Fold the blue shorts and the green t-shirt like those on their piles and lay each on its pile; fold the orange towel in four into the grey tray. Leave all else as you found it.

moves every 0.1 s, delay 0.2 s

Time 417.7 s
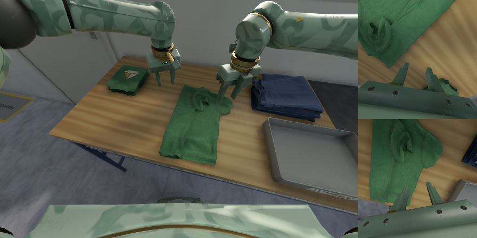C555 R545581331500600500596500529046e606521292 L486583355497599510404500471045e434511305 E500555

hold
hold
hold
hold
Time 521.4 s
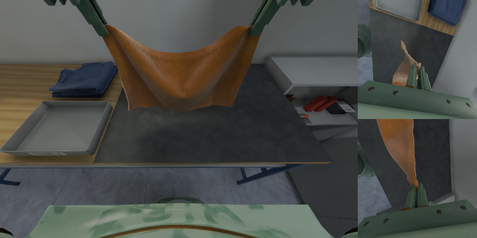C555 R543526332500594534499466594004e605490279 L458526331499594534499466594006e396494279 E500555

hold
hold
hold
hold
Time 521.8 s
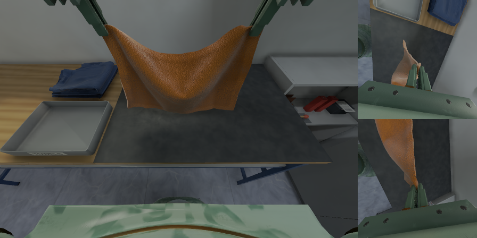C555 R543526332500594534499466594004e605490279 L458526331499594534499466594006e396494279 E500555

hold
hold
hold
hold
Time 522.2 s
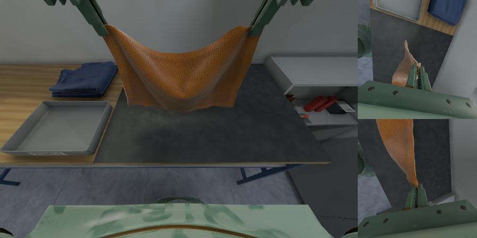C555 R543526332500594534499466594004e605490279 L458526331499594534499466594006e396494279 E500555

hold
hold
hold
hold
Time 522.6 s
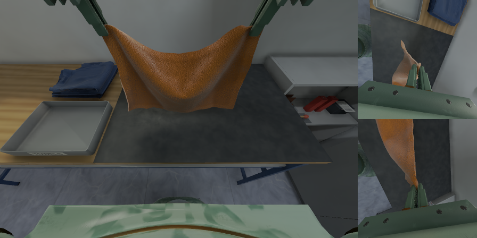C555 R543526332500594534499466594004e605490279 L458526331499594534499466594006e396494279 E500555

hold
hold
hold
hold
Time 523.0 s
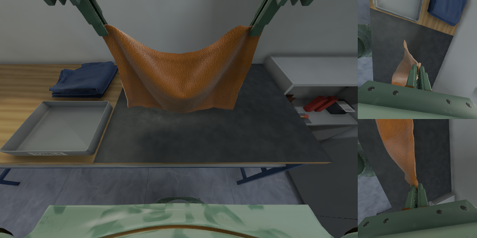C555 R543526332500594534499466594004e605490279 L458526331499594534499466594006e396494279 E500555

hold
hold
hold
hold
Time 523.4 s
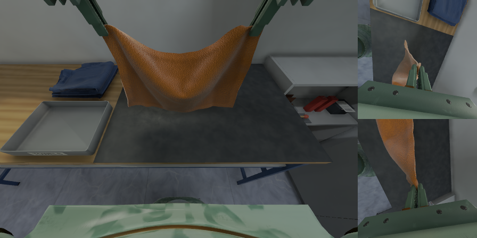C555 R543526332500594534499466594004e605490279 L458526331499594534499466594006e396494279 E500555

hold
hold
hold
hold
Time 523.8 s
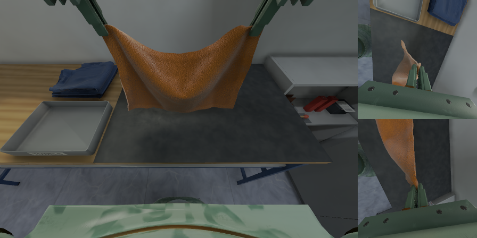C555 R543526332500594534499466594004e605490279 L458526331499594534499466594006e396494279 E500555

hold
hold
hold
hold
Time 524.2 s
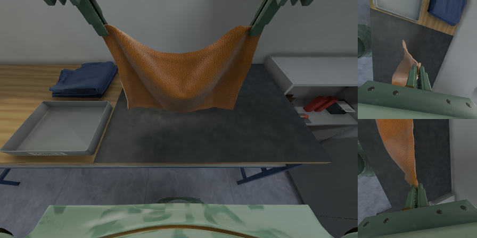C555 R543526332500594534499466594004e605490279 L458526331499594534499466594006e396494279 E500555

hold
hold
hold
hold
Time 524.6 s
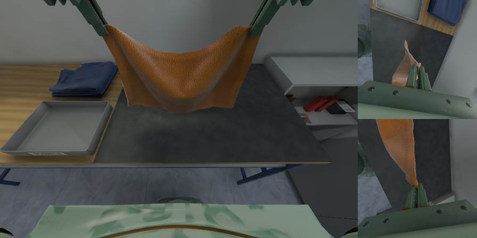C555 R543526332500594534499466594004e605490279 L458526331499594534499466594006e396494279 E500555

hold
hold
hold
hold
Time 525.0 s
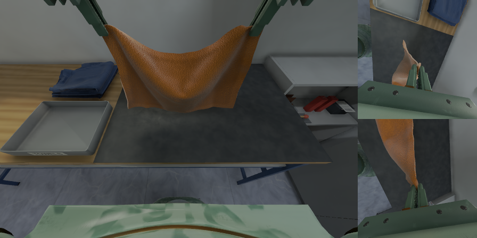C555 R543526332500594534499466594004e605490279 L458526331499594534499466594006e396494279 E500555

hold
hold
hold
hold
hold
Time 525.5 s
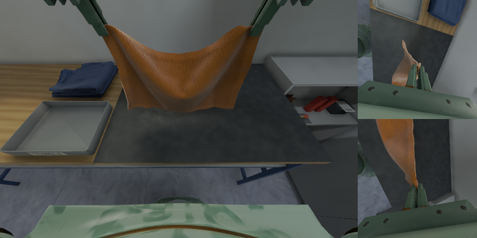C555 R543526332500594534499466594004e605490279 L458526331499594534499466594006e396494279 E500555

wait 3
R502503492498500500500 L498502492498499500500
R504506484496500500500 L496506484496499500500
R505506480496500500500 L495507480496500500500
R505506481496499500500 L495506481496500500500
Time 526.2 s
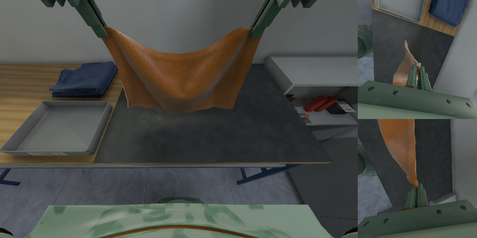C555 R543528330500595532499468595004e606491278 L457527329499595532499468595006e396494279 E500555

R504507481495499500500 L496506481495500500500
R505508481494500500500 L496507481494500500500
R505507482495500500500 L496507482495500500500
R504507481495500500500 L495507482495500500500
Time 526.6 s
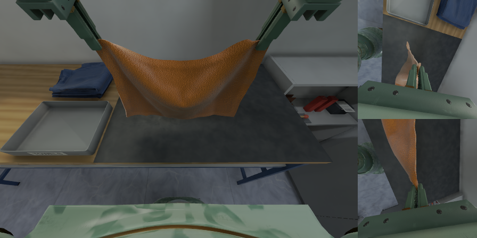C555 R545531322499597526499474596004e609492276 L456530321500597526499474597006e392494276 E500555

R504506481495500500500 L495507481495500500500
R505507481495500499500 L496507481495500500500
R505507481495500500500 L496507481495500500500
R504507481495500500500 L496506481495500500500
